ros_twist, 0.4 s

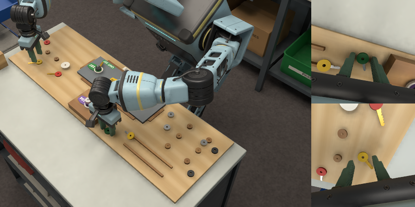R 548 -366 52, 0 1 -100, 85 53 0, 42. L 582 127 24, 0 0 -100, 7 -100 0, 37. Base. Camera 1026 804 1097, -46 -45 -76, -70 72 0

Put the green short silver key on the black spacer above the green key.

right_twist: {linear: {x: 0.000, y: 0.000, z: 0.000}, angular: {x: 0.00, y: 0.00, z: 0.00}}
right_gripper: {position: 0.042}
left_twist: {linear: {x: 0.000, y: 0.000, z: 0.000}, angular: {x: 0.00, y: 0.00, z: 0.00}}
left_gripper: {position: 0.017}
cmd_vel: {linear: {x: 0.000, y: 0.000}, angular: {z: 0.000}}
